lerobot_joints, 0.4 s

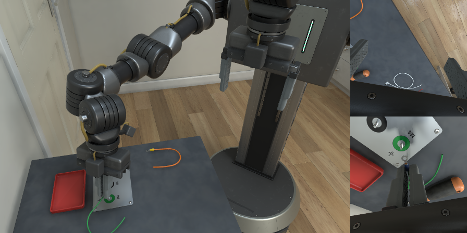R joints 75 3 -11 25 -74 -76 63, 746 -191 59, 23 4 -97, -23 97 -2, 5. L joints 147 -5 -141 88 -33 58 -172, 525 49 304, 0 0 -100, 0 100 0, 110. Torso joints 646. Camera 989 161 603, -66 -42 -62, -54 84 1
{"right_j1.pos": 75.3, "right_j2.pos": 3.0, "right_j3.pos": -11.0, "right_j4.pos": 24.6, "right_j5.pos": -73.8, "right_j6.pos": -76.1, "right_j7.pos": 62.9, "right_grip.pos": 5, "left_j1.pos": 146.6, "left_j2.pos": -5.3, "left_j3.pos": -140.9, "left_j4.pos": 88.1, "left_j5.pos": -32.7, "left_j6.pos": 57.8, "left_j7.pos": -172.3, "left_grip.pos": 100, "t1.pos": 646.1}

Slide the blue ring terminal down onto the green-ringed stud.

{"right_j1.pos": 73.5, "right_j2.pos": 3.8, "right_j3.pos": -13.3, "right_j4.pos": 24.6, "right_j5.pos": -70.5, "right_j6.pos": -72.3, "right_j7.pos": 53.5, "right_grip.pos": 0, "left_j1.pos": 146.6, "left_j2.pos": -5.3, "left_j3.pos": -140.9, "left_j4.pos": 88.1, "left_j5.pos": -32.7, "left_j6.pos": 57.8, "left_j7.pos": -172.3, "left_grip.pos": 100, "t1.pos": 646.2}
